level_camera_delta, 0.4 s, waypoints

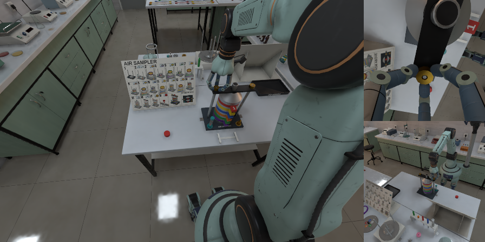R 163 414 475, -1 100 1, -18 1 -98, 23, tips 0 -19 147, 16 10 148, -18 10 147. Base. Head -12 56. Camera 679, 0 83 56, 100 0 0

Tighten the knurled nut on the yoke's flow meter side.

R500500500499546500481t500523489i475485483m523486484 B500500500 E502500
